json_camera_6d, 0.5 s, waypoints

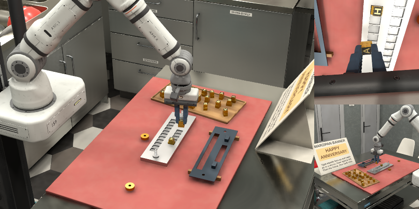R 85 53 1829, 3 85 53, -98 -9 19, 15. Base. Camera 1982, -2 -85 -53
{"arm": {"position": [0.085, 0.053, 1.829], "rotation": [-0.211, 0.522, -0.826, -0.977, -0.090, 0.193], "gripper": 0.015}, "base": [0.000, 0.000, 0.000]}

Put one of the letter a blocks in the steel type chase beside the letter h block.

{"arm": {"position": [0.058, 0.091, 1.816], "rotation": [-0.384, 0.494, -0.780, -0.923, -0.187, 0.336], "gripper": 0.011}, "base": [0.000, 0.000, 0.000]}
